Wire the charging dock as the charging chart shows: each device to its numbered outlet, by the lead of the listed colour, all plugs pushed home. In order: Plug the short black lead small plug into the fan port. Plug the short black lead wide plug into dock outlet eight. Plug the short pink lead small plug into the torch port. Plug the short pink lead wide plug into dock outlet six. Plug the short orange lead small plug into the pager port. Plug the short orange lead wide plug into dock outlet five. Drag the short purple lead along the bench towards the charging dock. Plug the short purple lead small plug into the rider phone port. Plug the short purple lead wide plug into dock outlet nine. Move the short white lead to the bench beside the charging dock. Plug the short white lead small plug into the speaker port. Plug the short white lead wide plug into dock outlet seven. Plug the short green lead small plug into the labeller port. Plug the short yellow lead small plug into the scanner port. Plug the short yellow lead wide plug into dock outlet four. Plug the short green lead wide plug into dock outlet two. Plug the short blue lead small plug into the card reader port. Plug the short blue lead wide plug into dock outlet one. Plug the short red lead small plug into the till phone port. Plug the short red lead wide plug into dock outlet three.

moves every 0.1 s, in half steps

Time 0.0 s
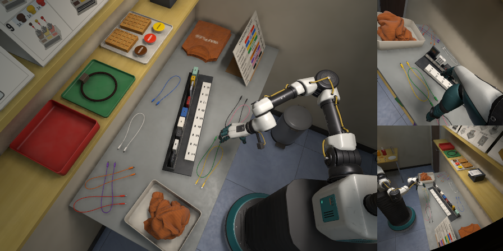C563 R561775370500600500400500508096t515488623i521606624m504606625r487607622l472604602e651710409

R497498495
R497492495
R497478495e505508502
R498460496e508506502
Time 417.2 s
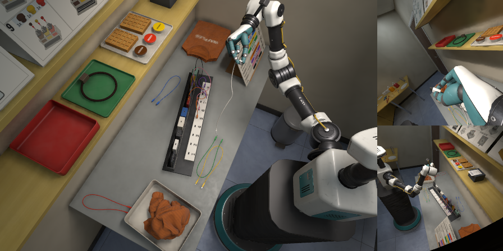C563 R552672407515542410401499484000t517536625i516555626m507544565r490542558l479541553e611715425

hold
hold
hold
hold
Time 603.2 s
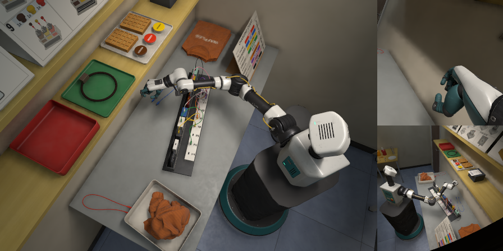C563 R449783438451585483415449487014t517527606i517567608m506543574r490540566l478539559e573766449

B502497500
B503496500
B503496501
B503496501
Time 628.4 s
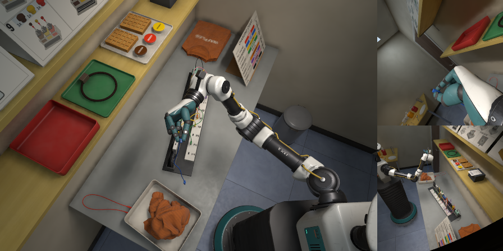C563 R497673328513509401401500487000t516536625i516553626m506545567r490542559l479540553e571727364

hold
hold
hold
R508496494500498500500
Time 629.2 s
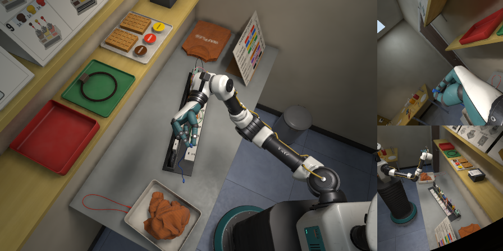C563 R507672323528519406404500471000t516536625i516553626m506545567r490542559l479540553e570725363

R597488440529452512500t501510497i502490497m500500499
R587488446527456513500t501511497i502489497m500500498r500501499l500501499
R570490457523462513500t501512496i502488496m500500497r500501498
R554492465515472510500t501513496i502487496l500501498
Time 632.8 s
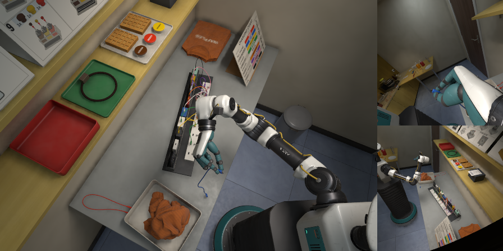C563 R529700311557541429422500437000t516535625i517552626m506545567r490542559l479541553e580734368

R508518503
R510518506
R519522515502496499500
R530526527502494499500
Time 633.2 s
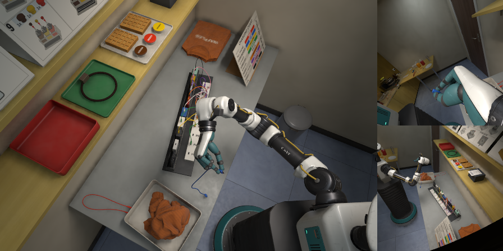C563 R531704313559541430423501436000t516535625i517552626m506545567r490542559l479541553e584734370

R547528547505490497500
R559524566507488496500
R559516582505490497500t501510497
R547508590504494498500t501511497i501493498m500500499r500500499
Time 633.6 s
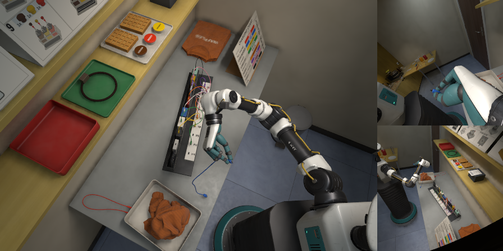C563 R541710325564542435428504431000t516535625i517552626m506545567r490542559l479541553e599726379

R536500599502498499500t502513496i502492497m500500498r499501498l500501499
R527500599500502500500t502514496i502490497m500500497
R515506598500506504500i502488496r500501498l500501498
R505520592505508509500t502514496i502485495
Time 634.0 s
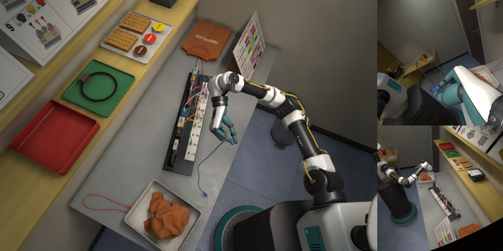C563 R547711345562542434426504432000t516537624i517554626m506545564r490543557l478542552e609713383

R501542583513506511500r500501498l500500499
R500562572519504510500t502514495m500501499
R496572565523504510500
R492574563528504510500
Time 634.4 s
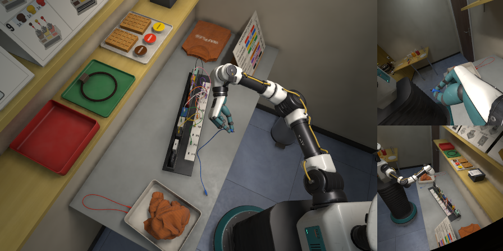C563 R546722361556553437423505436000t516536625i518553626m506545563r490543556l478542551e610711383

R491574565532506510500
R491572565535506511500
R492568567539504509500
R490566564543502509500
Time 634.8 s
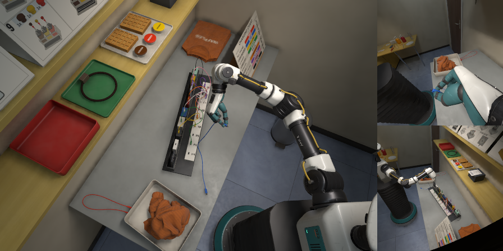C563 R544738376550570449420514441000t516536625i518553626m506545563r490543556l478542551e609714383

R479566559549502511500
R465566550550502514500
R442562532548500518500
R426556514544502520500
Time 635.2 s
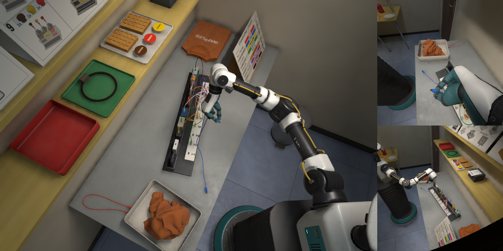C563 R537752388543586473418525448000t516536625i518553626m506545563r490543556l478542551e605722382

R412550496543504522500
R408548487543506522500
R407544481542510521500
R405544478544518520500
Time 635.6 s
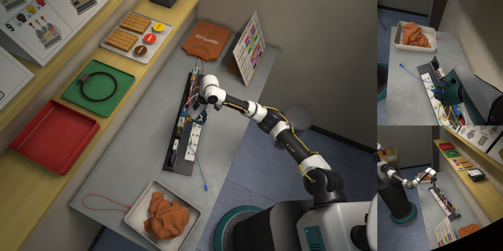C563 R519763389530595498413527459000t516536625i518553626m506545563r490543556l478542551e595736375

R407544477547526521500t503514495i501486495
R411546477550530521500
R418544477551534523500
R428542479550536526500
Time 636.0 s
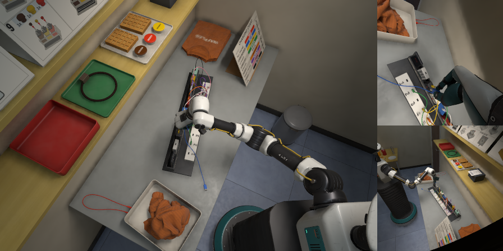C563 R502773386520595524404524485000t517536625i517552626m506545563r490543556l478542551e584753360

R440544480552536527500
R450546479554532526500
R465548476559524521500
R477554469562516515500
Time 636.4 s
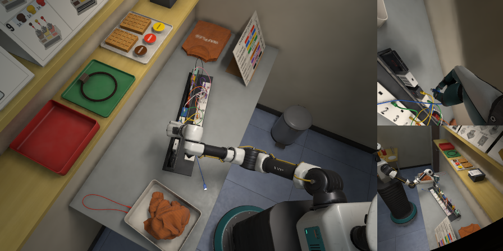C563 R491782385514584553401508513000t517536625i517552626m506545563r490543556l478542551e579768340

R488556464558508508500
R496550462551500503500
R500534470534496500500
R502514483516496501500
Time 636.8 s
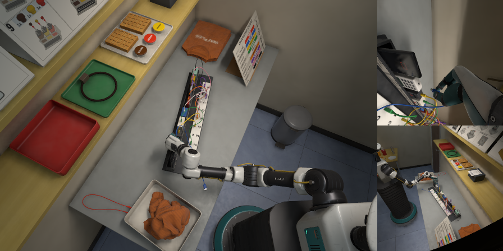C563 R490792379513562577401501516000t517536625i517552626m506545563r490543556l478542551e582778325

Rt502512496i501490496
Rt500508498i500493498
R501496497m500499502r500499501l501500501
Ri501495499r500499502l501499502
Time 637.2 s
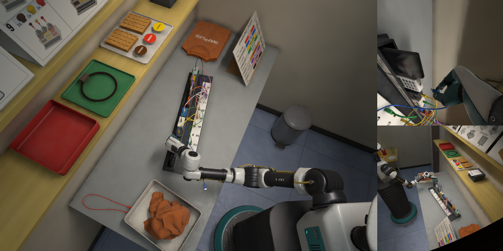C563 R489792379512561578401500515000t517534625i517552626m506545563r490543556l478542551e583778325

Rm500499503
Rr500499502
hold
Rt501507498i501492498l500500501
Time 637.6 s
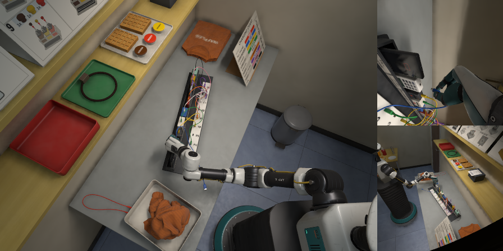C563 R489792379512561578401500515000t517536625i517554626m506544566r490542559l479541553e583778325

hold
R502496499
R503496501
hold
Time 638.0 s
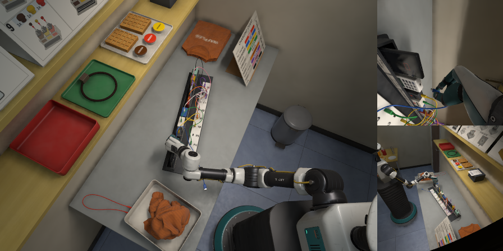C563 R489792379512561578401500516000t517535625i517552626m506544566r490542559l478541554e583778325

R502496499
hold
hold
R498512492497504495500t501511497i501492498
R494528489494506489500t501513496i501490497m500500499r500501499l500500499
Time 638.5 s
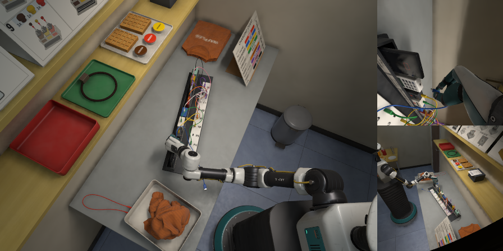C563 R489793379514561578401501516000t517535625i517552626m506544566r490542559l478541554e582778324

R493534490494504489500t501514495i502489496m500500498r500501498l500501498
R497528495496502493500i502488496
R500516496m500501498r500501498
hold
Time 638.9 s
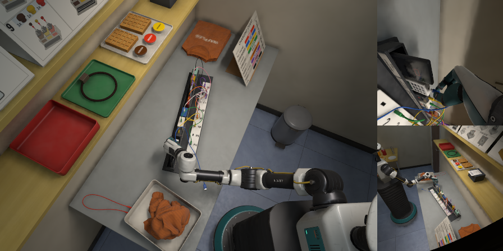C563 R488799378519563576402508518000t517535625i517552626m506545564r490543557l478541552e579776322

hold
hold
hold
R504500498511498508500
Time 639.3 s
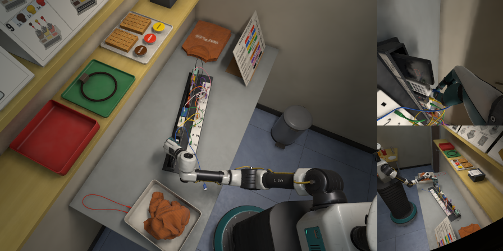C563 R488799378519563576402507518000t517535625i517552626m506545563r490543556l478542552e579776322

R505504497521496514500
R504508495520496512500t501515495i501488496l500500499
R504502498t501514495i501489496
R503500501507500501500t501514496
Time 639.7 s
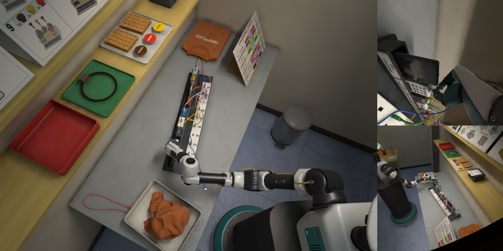C563 R488801378513555582401499517000t516536624i516553626m506545563r490543556l478542551e583779321

R504502503508500498500t501513496
R502504499518500495500
R502506495529500494500
R501510488535500493500t502513495i502487495
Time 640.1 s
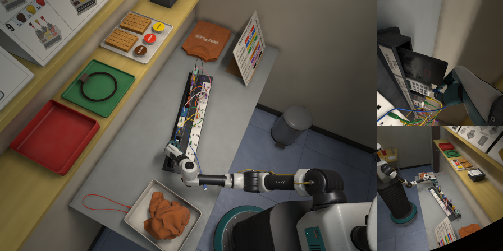C563 R488801378515542589401499517000t516536624i516553626m506545563r490543556l478542551e583779320

R501512488534500491500t503516494i503484494
R501510493522500495500t503518494i503482493
Rt504519493i504479492
Rt503520492i502476489
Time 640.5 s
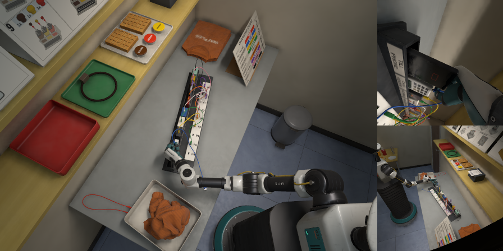C563 R488802377516530594401500517000t515538624i519554626m506545563r490543556l478542551e582779317

Rt505521492i501472487
Rt507522491i504475489
hold
hold
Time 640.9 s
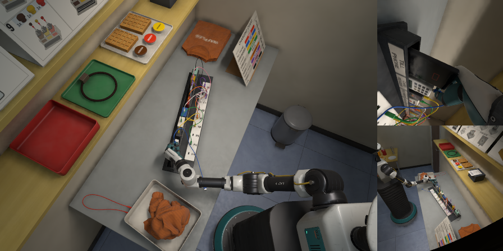C563 R488802377516530594401500517000t514537624i516553626m506545563r490543556l478542551e582780317

hold
hold
R505500497504500507500
R507500496507502514500
R507502496511502517500
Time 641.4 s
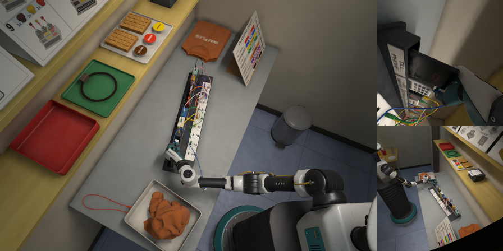C563 R488802377515529595402495517000t514537624i516553626m506545563r490543556l478542551e583780317

R508502498511502517500
R506506499507502517500
R506510499504502516500t508523490i505476489
R506512499502502512500
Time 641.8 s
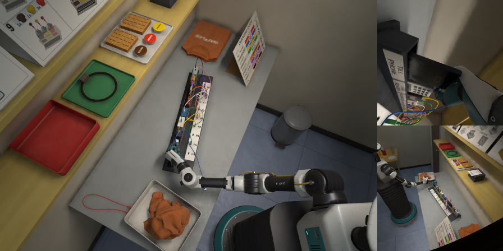C563 R489802376513525596403483518000t514537624i516553626m506545563r490543556l478542551e583780318

R506516499503502510500
R506518499502502508500
R506522499501500506500
hold
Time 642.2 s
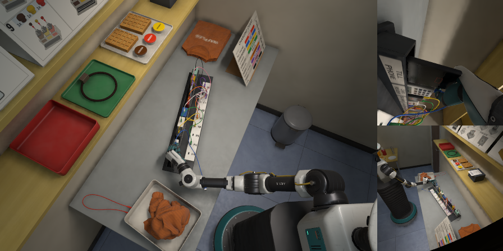C563 R489803376512526596405475519000t513538623i516554626m506545563r490543556l478542551e583780318

Rt504521492i505474488
hold
hold
hold
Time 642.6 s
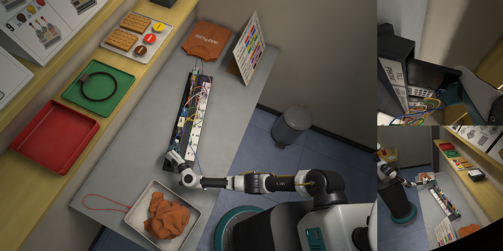C563 R489803376512527595405474519000t511539623i516554626m506545563r490543556l478542551e583780318

hold
hold
R507506501
R507494501
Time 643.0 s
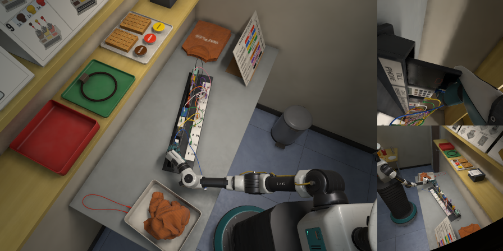C563 R489803376511528595405475519000t511539623i516554626m506545563r490543556l478542551e584780318

R507482501
R506474499
R505474497t503519493i504477491m500500499
Rt503521491i504475489
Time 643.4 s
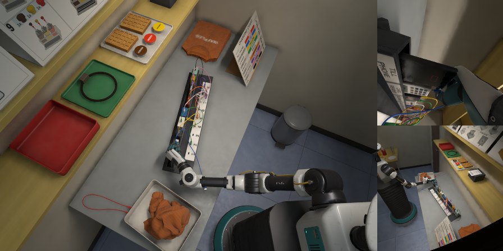C563 R489800377512526596405476518000t512538624i517553626m506545563r490543556l478542551e585781318

R504494498503500501500t503515495i503482493r500500499
R502496499t504511497i502489497
Rt506513496
hold
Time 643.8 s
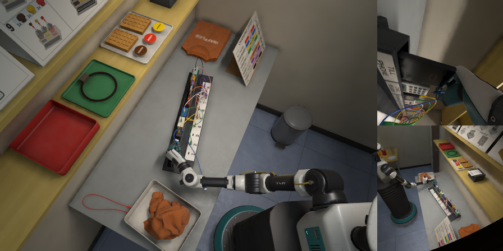C563 R489800376512525596405475518000t511536624i518551626m506545562r490543556l478542551e585781318

hold
R500494500493506508500
R498494501484510517500
R498494501481512524500
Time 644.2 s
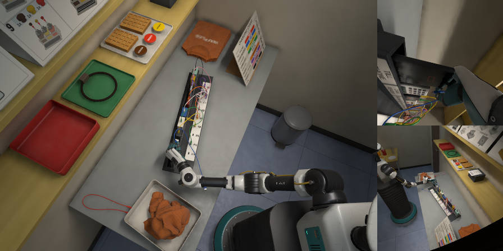C563 R489800377514530594407471523000t511536624i518551626m506545562r490543556l478542551e583780318

R499496503481512524500
R499494503480512522500
R499492503480512522500
R501494502482512521500
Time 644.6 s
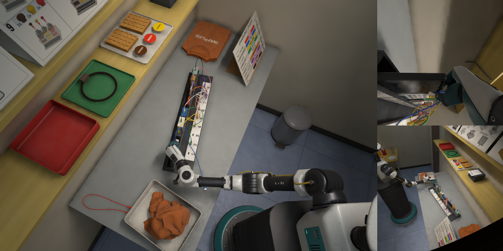C563 R489800377515545588415461535000t511536624i518551626m506545562r490543556l478542551e581779318

R501494502483512520500
R500496500489508513500t506514496i500491497
hold
hold
